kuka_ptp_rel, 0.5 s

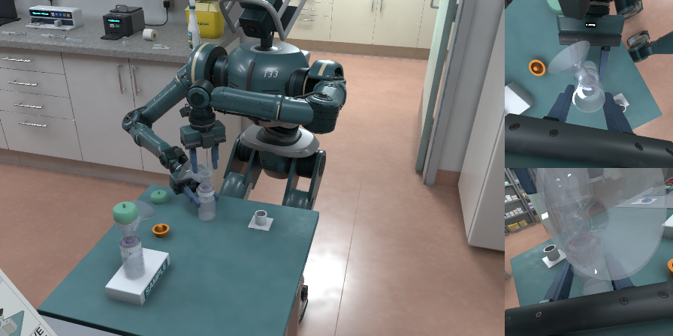R joints 39 41 -65 113 -128 16 -1, 455 21 60, 44 87 -23, 89 -45 1, 49. L joints 99 17 -85 89 -81 97 -56, 456 24 170, -1 -1 -100, -78 62 0, 46. Torso joints 314. Base. Camera 1380 644 796, -77 -40 -50, -46 89 0

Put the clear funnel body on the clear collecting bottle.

R: PTP_REL {A1 -0.01, A2 -0.02, A3 0.03, A4 0.02, A5 -0.03, A6 0.05, A7 0.03}
R: GRIP(35.2)
L: PTP_REL {A1 -1.81, A2 0.15, A3 2.31, A4 0.50, A5 -1.95, A6 1.60, A7 -63.61}
L: GRIP(32.1)
